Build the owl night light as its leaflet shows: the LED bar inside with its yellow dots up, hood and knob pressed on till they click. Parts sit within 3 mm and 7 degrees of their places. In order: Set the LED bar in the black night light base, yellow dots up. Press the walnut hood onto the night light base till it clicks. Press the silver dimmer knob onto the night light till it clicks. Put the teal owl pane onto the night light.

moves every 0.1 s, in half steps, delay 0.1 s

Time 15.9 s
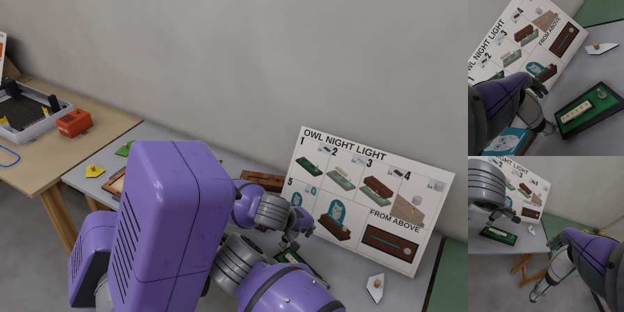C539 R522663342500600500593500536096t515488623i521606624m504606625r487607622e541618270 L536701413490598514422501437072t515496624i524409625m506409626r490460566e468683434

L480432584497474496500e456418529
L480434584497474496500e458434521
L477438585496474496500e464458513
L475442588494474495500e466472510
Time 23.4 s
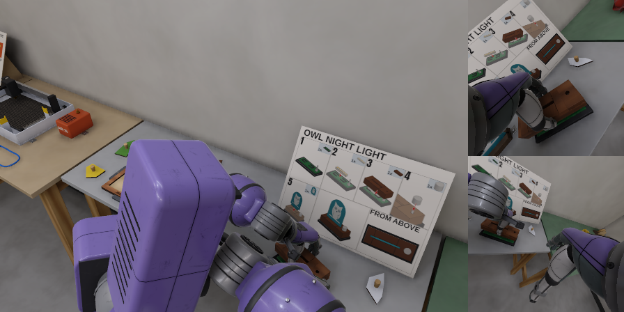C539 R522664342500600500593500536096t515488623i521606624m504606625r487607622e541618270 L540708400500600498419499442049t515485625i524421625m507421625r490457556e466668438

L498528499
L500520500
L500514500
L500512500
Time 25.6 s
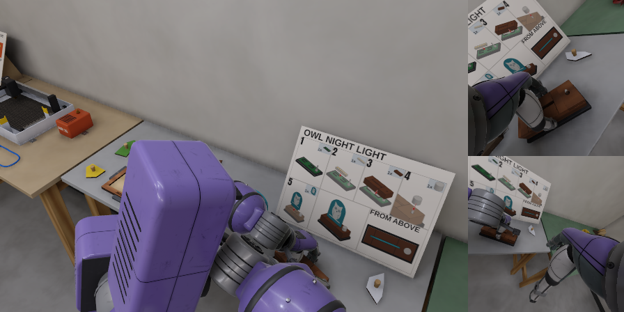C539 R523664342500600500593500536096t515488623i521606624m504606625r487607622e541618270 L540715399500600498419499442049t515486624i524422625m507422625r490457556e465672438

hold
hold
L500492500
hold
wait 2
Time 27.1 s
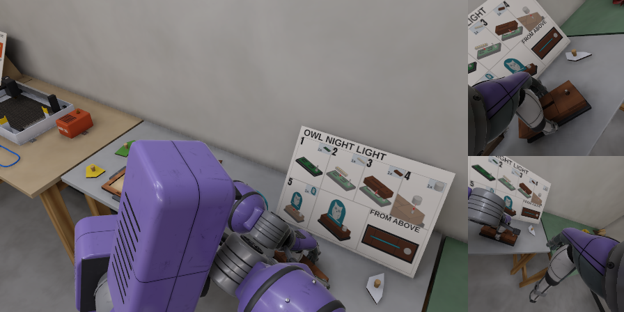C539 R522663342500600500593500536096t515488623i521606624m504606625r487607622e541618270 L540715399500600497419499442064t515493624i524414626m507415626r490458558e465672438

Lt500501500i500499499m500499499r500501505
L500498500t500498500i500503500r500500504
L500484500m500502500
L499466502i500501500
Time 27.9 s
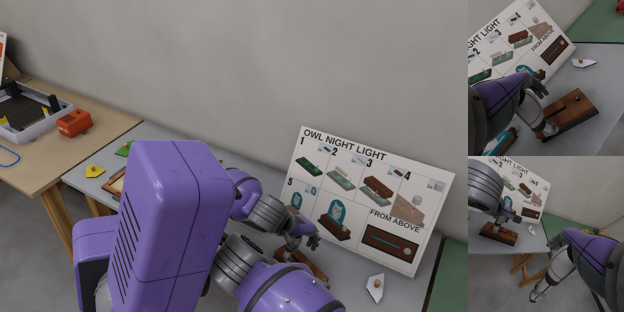C539 R522663342500600500593500536096t515488623i521606624m504606625r487607622e541618270 L538702403500600498419499441065t515493624i524413625m506414625r490460566e463667439

L466436577500496500500t500488500i500512500m500511500
L464440580500496500500t501489499i499505500m500506499r500500499
L460444583500496500500t500501500i500501500m500502500r500501500
L459450585502496501500t500499500i500501500m500501500r500501500
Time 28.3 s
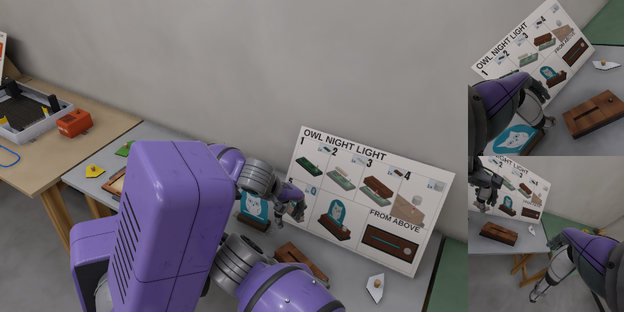C539 R522663342500600500593500536096t515488623i521606624m504606625r487607622e541618270 L531688420500600498421499439039t515479624i523425625m506426625r490460566e450661443

L456458587t501487497i499509498m500508498r500500499
L453466588500498500500t500499500i500502500m500501500r500499500
L449474591500498500500
L448480595502498501500r500500501
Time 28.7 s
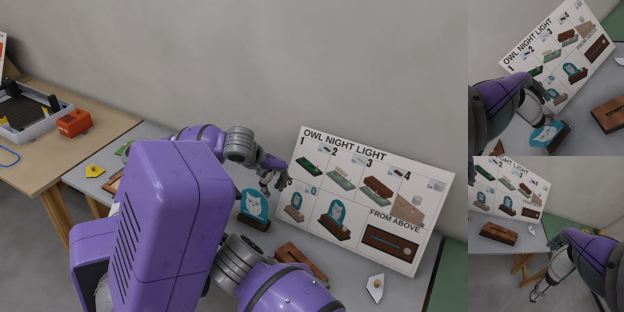C539 R522663342500600500593500536096t515488623i521606624m504606625r487607622e541618270 L521679439500600498422499437031t516475623i523429625m506429625r490460565e436658443

L448490590
L445496591
L446504589
L442512592
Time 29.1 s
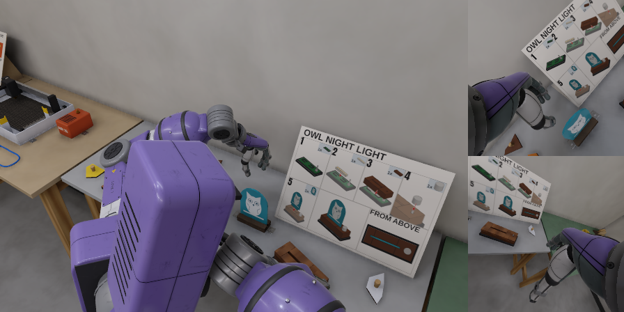C539 R522663342500600500593500536096t515488623i521606624m504606625r487607622e541618270 L510677458500600499423499437038t515480624i524427625m506427625r490460566e422657441

L442518587
L439520586
L436522586503498499500e463500488
L435524584503496499500e470506489
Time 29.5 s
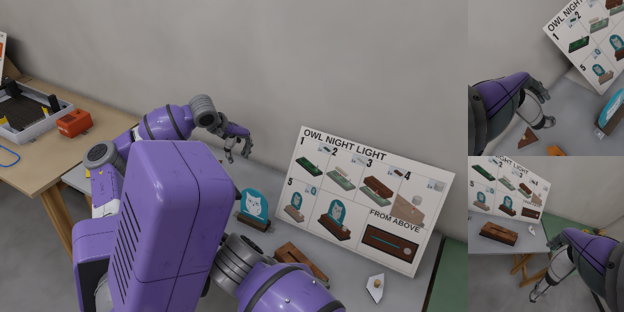C539 R522663342500600500593500536096t515488623i521606624m504606625r487607622e541618270 L497681477500600499423499437038t515480624i524427625m506427625r490460566e412656438

L433524578502494501500e476504490
L430528577502492501500
L426530575502492501500
L424532571502490501500
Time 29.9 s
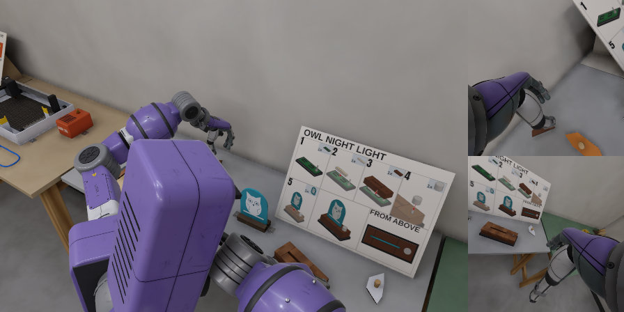C539 R522663342500600500593500536096t515488623i521606624m504606625r487607622e541618270 L482687494500600499425499433038t515480624i524427625m506427625r490460566e407656436

L421532568502488501500
L422534561501486498500
L418538559501484498500
L416538556502482501500
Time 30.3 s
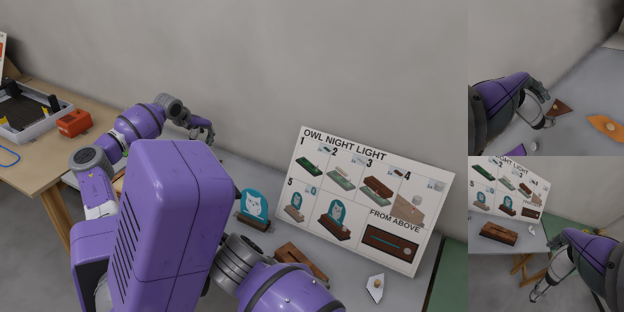C539 R522663342500600500593500536096t515488623i521606624m504606625r487607622e541618270 L465694508500600500432500427038t515480624i524427625m506427625r490460566e403656434

L417538552502482501500
L417538552502482501500
L427540546502484501500
L441542537502488501500
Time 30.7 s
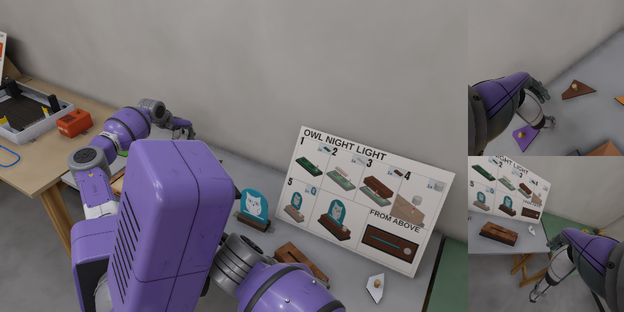C539 R522663342500600500593500536096t515488623i521606624m504606625r487607622e541618270 L447703520500600500442500419038t515480624i524427625m506427625r490460566e402656433

L463538524502492501500
L483532512
L494520504
hold
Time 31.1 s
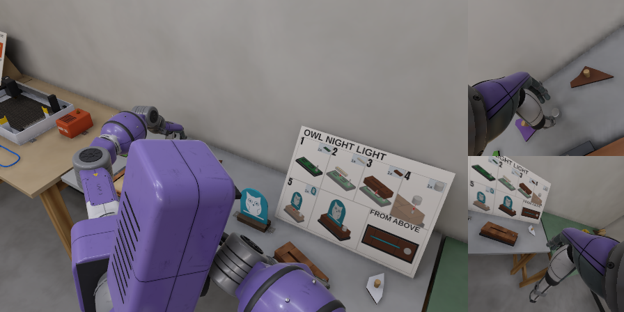C539 R522663342500600500593500536096t515488623i521606624m504606625r487607622e541618270 L440710524500600501446500416038t515480624i524427625m506427625r490460566e404657434

hold
hold
hold
L502510501498500499500
L502522501
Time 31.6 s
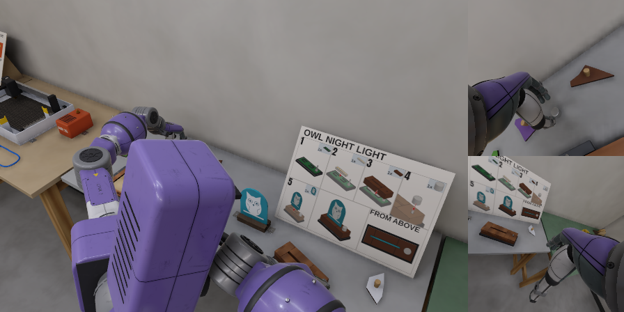C539 R522663342500600500593500536096t515488623i521606624m504606625r487607622e541618270 L440711524500600501446501416038t515480624i524427625m506427625r490460566e404658434

L503530499498500499500
L502534501t500497500i500503500m500503500
L500532500t500495500i500505500m500505500
L500524500t500495500i500505500m500505500
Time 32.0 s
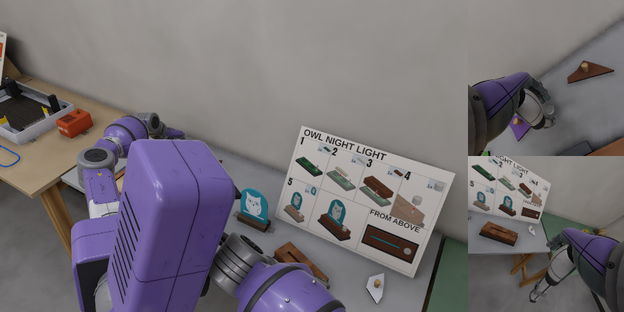C539 R522663342500600500593500536096t515488623i521606624m504606625r487607622e541618270 L441717524500600500446500416035t515479624i524429625m506428625r490460566e406658435

L500512500t500496500i500505500m500505500
Lt500496500i500505500m500505500
Li500505500m500505500
Lt500496500i500505500m500505500
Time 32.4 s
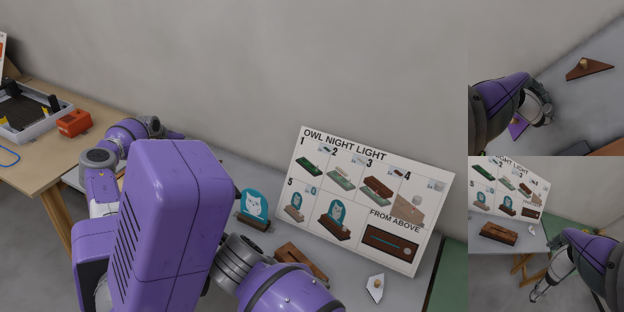C539 R522663342500600500593500536096t515488623i521606624m504606625r487607622e541618270 L441720524500600500446500416023t515473624i524435625m506435625r490460566e406659435

Lt500496500i500505500m500505500
Lt500496500i500505500m500505500
Lt500501500i500501500m500503500
Lt500495499i499502499m500502499r500500499
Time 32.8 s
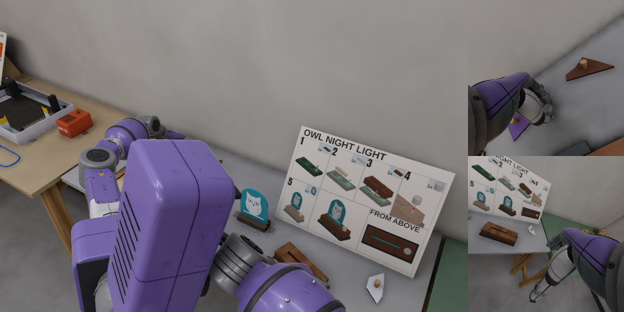C539 R522663342500600500593500536096t515488623i521606624m504606625r487607622e541618270 L441719524500600500446500416017t515471625i524440626m506440626r490460566e406659435

Lt501488497i499504498m500504498r500500497
Lt501484496i499507498m499505497
L500498500m499506497r500500497
L501482498t501485496i499508498m499507497r500500497
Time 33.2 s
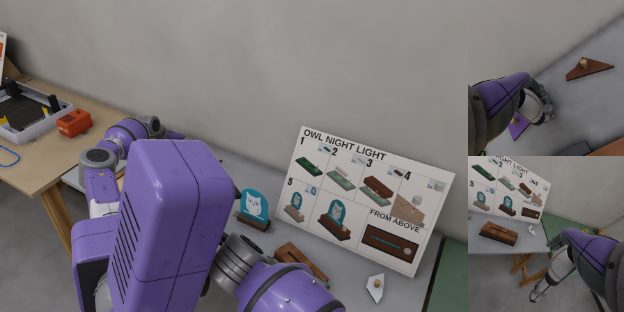C539 R522663342500600500593500536096t515488623i521606624m504606625r487607622e541618270 L441719524500600500446500416015t515469624i524440626m506440625r490460563e406659435

L506466496500502500500
L527454487500510500500r500500497
L551452474500518500500e494500499
L574458461499524502500i498508497r500499497e496504498
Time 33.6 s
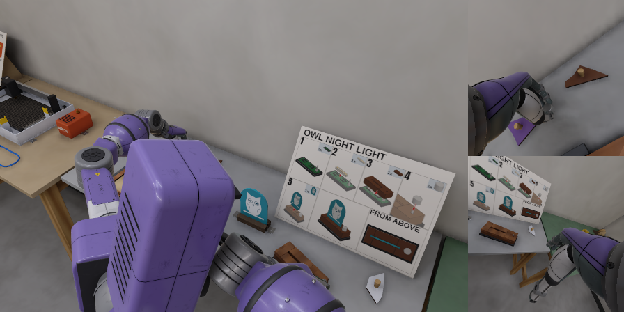C539 R522663342500600500593500536096t515488623i521606624m504606625r487607622e541618270 L445712522500600500442500419014t515469624i524440626m506440625r490460560e405658435

L587466452499528502500
L595470445498532499500
L592472443498532499500r500499498
L593472440498532499500
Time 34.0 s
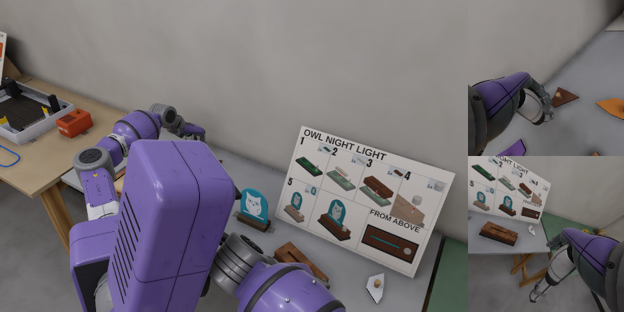C539 R522663342500600500593500536096t515488623i521606624m504606625r487607622e541618270 L463705512499600500426499433014t515469624i524441625m505440625r490459558e405658435

L593472437500532500500
L586472436500530500500
L587472434498530499500
L584474433498528499500
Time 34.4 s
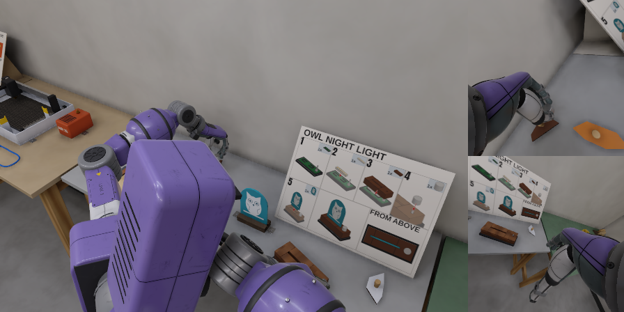C539 R522663342500600500593500536096t515488623i521606624m504606625r487607622e541618270 L482698498499600500413499451014t515469624i524441625m505440625r490458556e408658436

L582476432498528499500
L584474428498528499500
L582474427500528500500
L578476425500528500500
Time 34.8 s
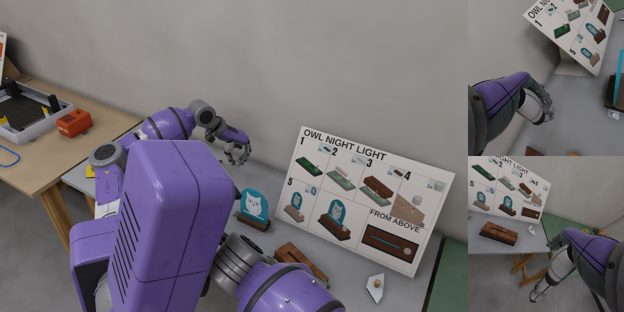C539 R522663342500600500593500536096t515488623i521606624m504606625r487607622e541618270 L500693483499600500404499471014t515469624i524441625m505440625r490458556e415658439

L576478424498526499500
L574480421498526499500
L573482418500526500500
L571486413500526500500e551496510
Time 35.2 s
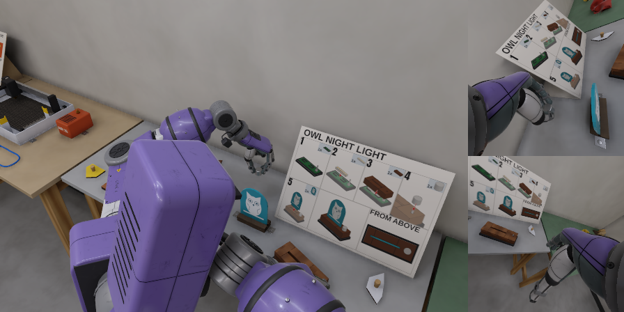C539 R522663342500600500593500536096t515488623i521606624m504606625r487607622e541618270 L516688466499600500400499490014t515469624i524441625m505440625r490458556e424658442

L569490409500524500500e549494509
L561496410498522499500e547496504
L558500404498524499500t500486495r500499500e550500503
L552504401498522499500e548498502
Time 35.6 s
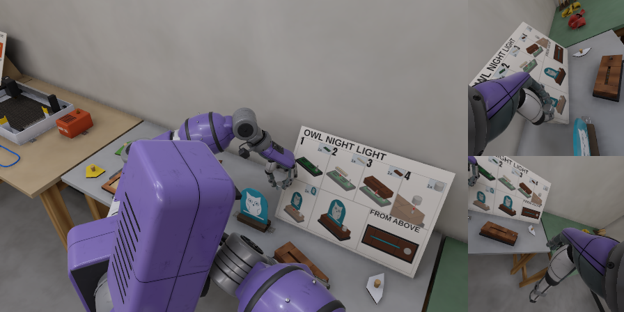C539 R522663342500600500593500536096t515488623i521606624m504606625r487607622e541618270 L531687447499600500400499508014t515469624i524441625m505440625r490458556e435657443

L545512402500520500500
L540516399500518500500
L536522395500516500500
L528526396498514499500
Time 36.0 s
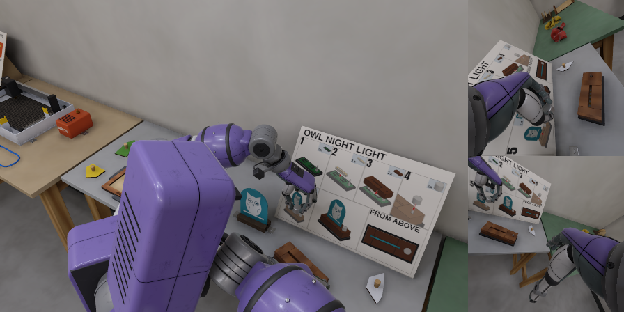C539 R522663342500600500593500536096t515488623i521606624m504606625r487607622e541618270 L540689425499600500403499523014t515469624i524441625m505440625r490457556e446658443

L524530395498514499500
L521532396500514500500e547504492
L520532398500514500500
L521532405498512499500
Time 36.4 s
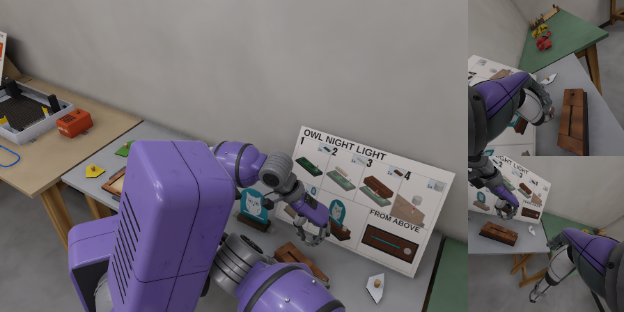C539 R522663342500600500593500536096t515488623i521606624m504606625r487607622e541618270 L545696403499600501406498533014t515469624i524441625m505440625r490457556e455659442

L517532421498510499500
L511532447500508500500
L506530471
L501518489
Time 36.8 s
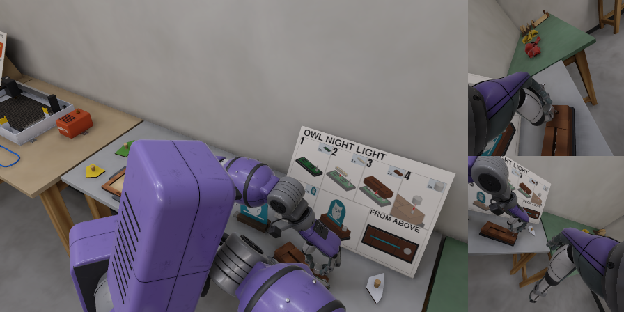C539 R523663342500600500593500536096t515488623i521606624m504606625r487607622e541618270 L549703388498600501408498539014t515469624i524441625m505440625r490457556e465662439

L501506498
L500500500
hold
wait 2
L498502504497500496500
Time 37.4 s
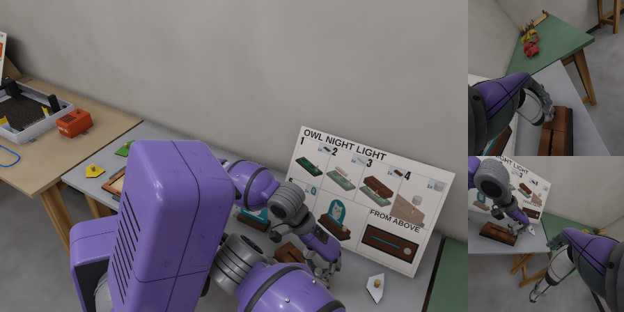C539 R522663342500600500593500536096t515488623i521606624m504606625r487607622e541618270 L549704387499600500408499539014t515469624i524441625m505440625r490457556e466663439

L496506504494500495500
L496508503496500496500
L500506500
L500508500
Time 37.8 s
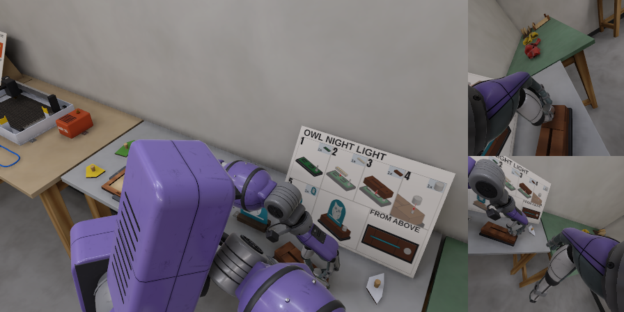C539 R522663342500600500593500536096t515488623i521606624m504606625r487607622e541618270 L548705388501600498408502539014t515469624i524441625m505440625r490457556e463664440

L500510500
L500512500
L500512500
L500510500
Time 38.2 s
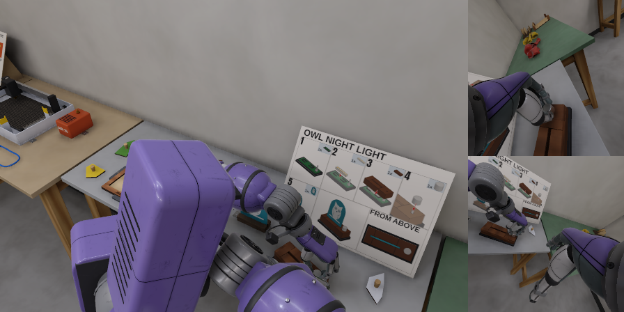C539 R522663342500600500593500536096t515488623i521606624m504606625r487607622e541618270 L548707388502600498408502539014t515469624i524441625m505440625r490457556e463665440

L500508500
hold
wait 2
Lt501493498i499504499m500503499
Lt500499500i500500501m500500501
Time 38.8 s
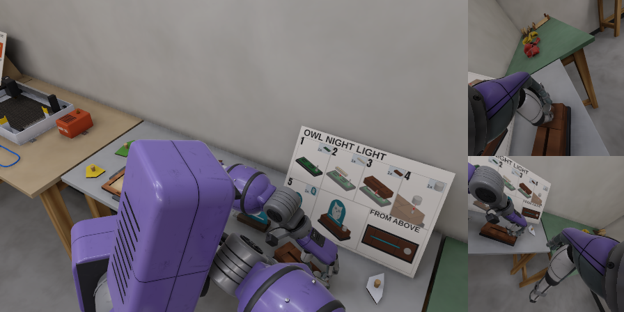C539 R522663342500600500593500536096t515488623i521606624m504606625r487607622e541618270 L548708388502600498408503539014t514469624i524441625m505440625r490457556e463666440

L500502500t500501500i500499500m500499500
Lt500501500i500498500m500498500
Lt500502500i500498499m500498499
Lt500502500i500497500m500497500
Lt500506500i500492500m500493500r500501504
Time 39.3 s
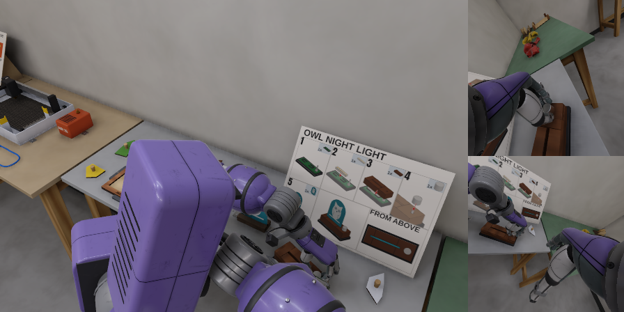C539 R522663342500600500593500536096t515488623i521606624m504606625r487607622e541618270 L548709388502600498408502539019t514472624i524439626m505438625r490457556e463666440

Lt501504500r500502506
Lt501502500m501495500r500503507
Lr500501505
Lr500500504
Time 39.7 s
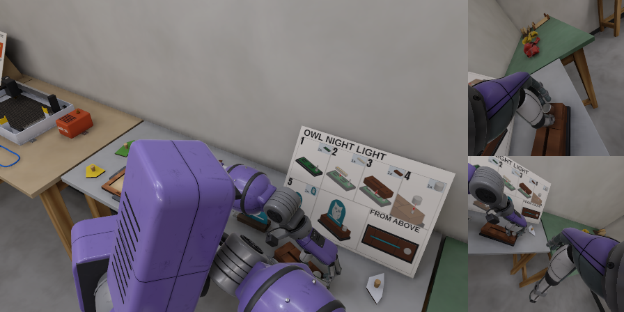C539 R522663342500600500593500536096t515488623i521606624m504606625r487607622e541618270 L548709388502600498408502539030t515476624i524431626m506431625r490459562e463666440

hold
hold
L500498500
L500492500
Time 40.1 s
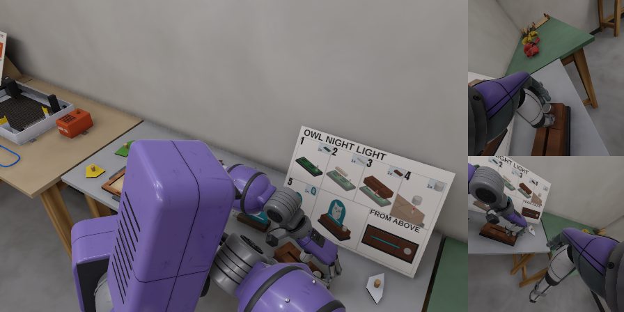C539 R522663342500600500593500536096t515488623i521606624m504606625r487607622e541618270 L548709388502600498408502539031t515476624i524431626m506430625r490459566e463666440

L500480500
L505476498e507484499
L516480495502500501500
L522490491
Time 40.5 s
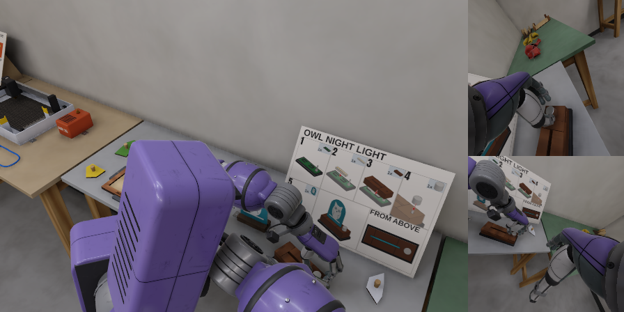C539 R522664342500600500593500536096t515488623i521606624m504606625r487607622e541618270 L549705388502600498408502539031t515476624i524431626m506430625r490459566e464664440

L526502489503500504500
L520510492
L509514496
L500516500
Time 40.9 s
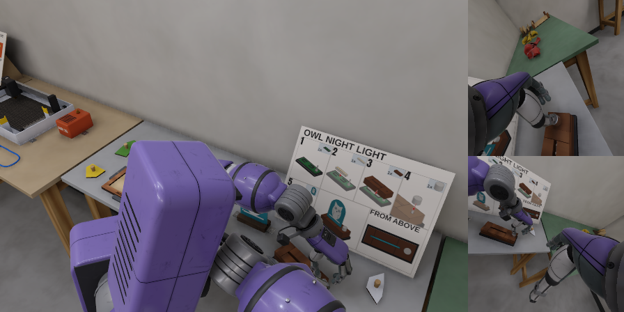C539 R523663342500600500593500536096t515488623i521606624m504606625r487607622e541618270 L554705386500600499408500539031t515476624i524431626m506430625r490459566e470663437

L500520500
L500522500
hold
L499516502t500498501
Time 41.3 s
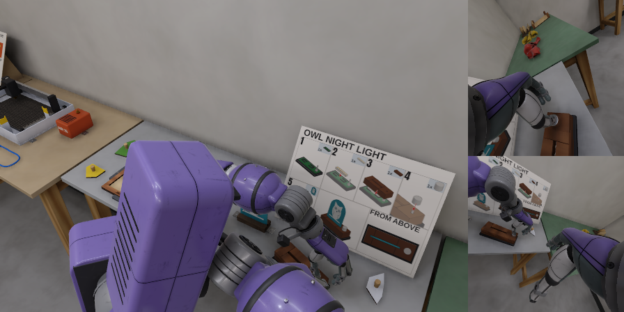C539 R522663342500600500593500536096t515488623i521606624m504606625r487607622e541618270 L554705385500600500408500539032t515477624i524431626m506430625r490459566e470664437

L499506502t500497501
L499496502
L499488502
L500484500
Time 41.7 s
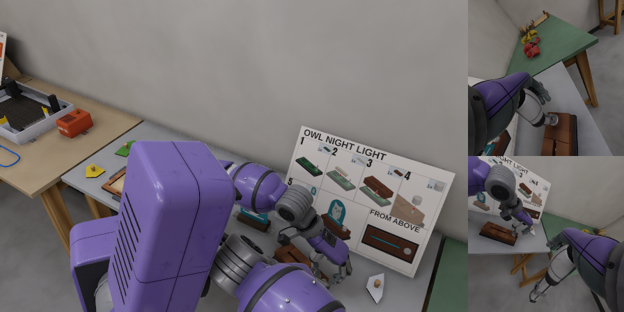C539 R523664342500600500593500536096t515488623i521606624m504606625r487607622e541618270 L553705386499600500408499539030t515475625i524431626m506430625r490459566e470664437

Lt500501500
hold
hold
L495490511501494498500
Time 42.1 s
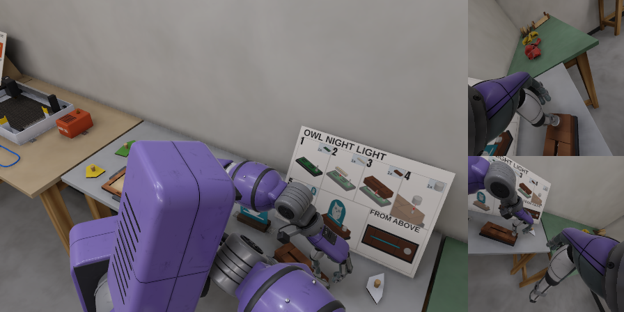C539 R522663342500600500593500536096t515488623i521606624m504606625r487607622e541618270 L553703386500600499408500539030t515475625i524431626m506430625r490459566e470663437

L486478522501486498500t500498500i500502500m500502500
L473474540498472499500
L459474558498458499500
L449470573501450498500e427482521
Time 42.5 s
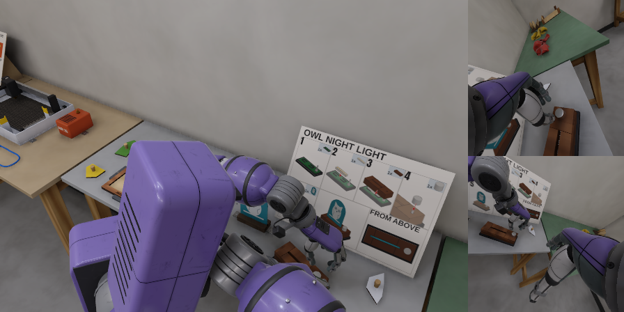C539 R523663342500600500593500536096t515488623i521606624m504606625r487607622e541618270 L549699392501600499403501525027t515474625i524432626m506432625r490459566e465662439

L444464579502448496500e425478516
L442460578501448498500e427482512
L443458577501450498500e434482507
L443454577501452498500
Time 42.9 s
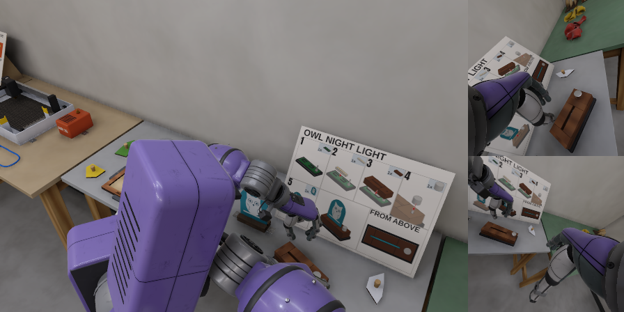C539 R522663342500600500593500536096t515488623i521606624m504606625r487607622e541618270 L537691409504600500401504486026t515474625i524433626m506432625r490459566e449658443

L444454575501452498500
L441456576501452498500
L443460577503452499500
L441468580503448499500
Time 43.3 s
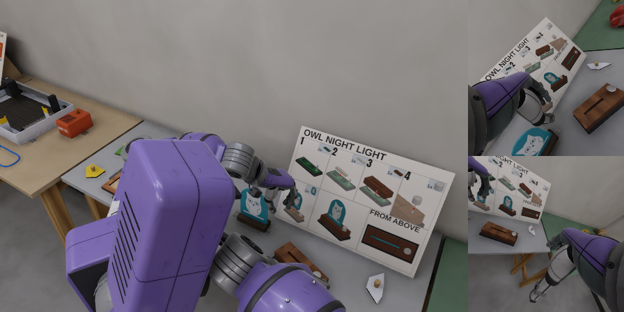C539 R522663342500600500593500536096t515488623i521606624m504606625r487607622e541618270 L525681425506600502412506452026t515473625i524433626m506432625r490459566e436655443

L441478580503444499500
L448492572503448499500
L455506562502454501500
L472520542502470501500
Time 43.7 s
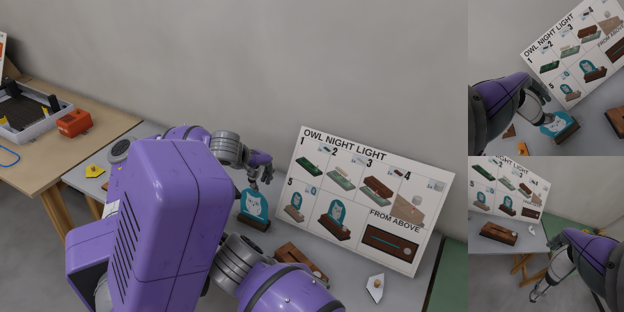C539 R522663342500600500593500536096t515488623i521606624m504606625r487607622e541618270 L513678441506600506437508422026t515473625i524433626m506432625r490459566e427656442

L485526521502484501500
L495520506
hold
hold
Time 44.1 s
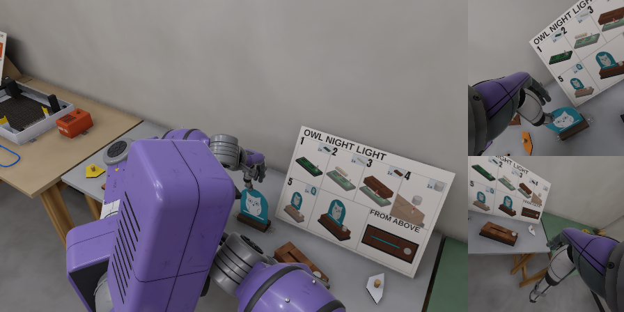C539 R522663342500600500593500536096t515488623i521606624m504606625r487607622e541618270 L510682446505600507446508416026t515473625i524433626m506432625r490459566e424657442

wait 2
L500512500
L500526500500498500500
L500536500
L500540500
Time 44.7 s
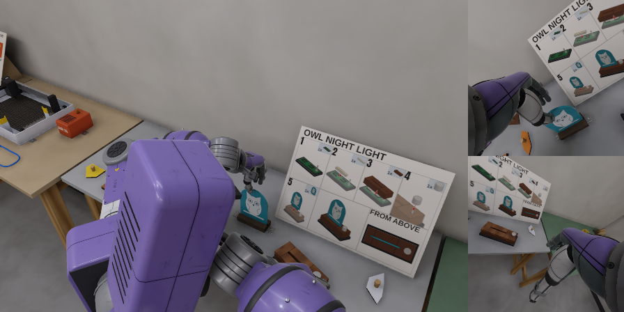C539 R522663342500600500593500536096t515488623i521606624m504606625r487607622e541618270 L510684446504600507447508416026t515473625i524433626m506432625r490459566e424657441

L500542500
L500540500t500496500i500503500m500503500
L500536500t500494500i500506500m500505500
L498528499t500494500m500505500
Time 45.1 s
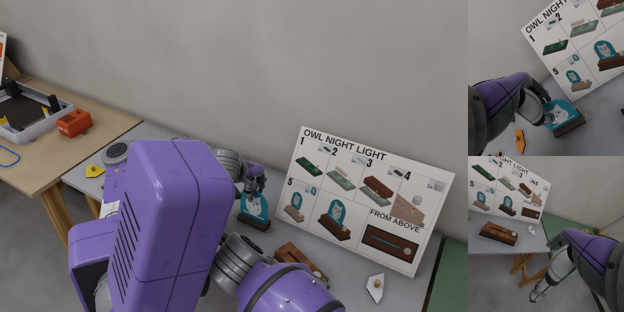C539 R522663342500600500593500536096t515488623i521606624m504606625r487607622e541618270 L510693446504600507447508416025t515473625i524433626m506433625r490459566e422658441

L500514500t500494500i500506500m500505500
Lt500494500i500506500m500505500
Lt500494500i500506500m500505500
Lt500494500i500506500m500506500
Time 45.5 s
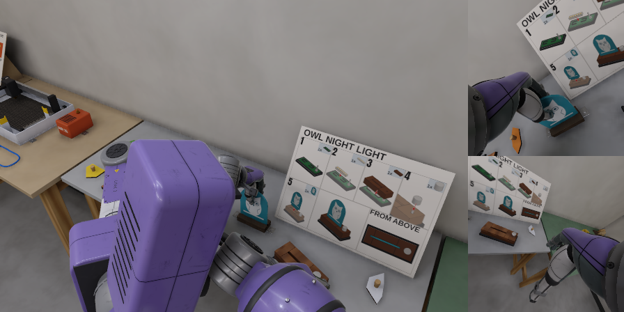C539 R522663342500600500593500536096t515488623i521606624m504606625r487607622e541618270 L510697446504600507447508416010t515465625i524441626m506440626r490459566e421659441

Lt500493500i500506500m500506500
Lt500497499i500502499m500506499
Lt501488496i498506498m500504498
Lt503469485i496515493m499512492r500500498
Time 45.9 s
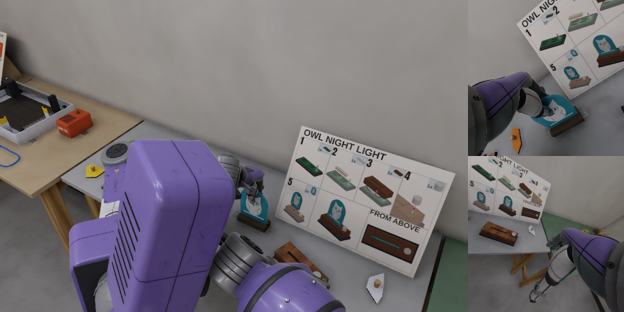C539 R522663342500600500593500536096t515488623i521606624m504606625r487607622e541618270 L510697446505600507447508416002t515462626i524445626m507445626r490459566e421659441

Lt507454472i494523489m498520487r500500497
Lt508452467i494526486m497523485
L500498500i493526486r500500497
L500484500r500500497
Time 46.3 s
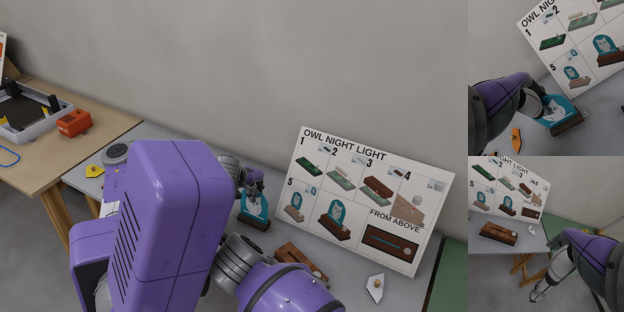C539 R522663342500600500593500536096t515488623i521606624m504606625r487607622e541618270 L510697446504600507447508416000t515459625i524446626m506445625r490459563e422659441

L501468498t508454468
L506450492499502502500r500499497
L514438482499504502500
L528444458502510501500
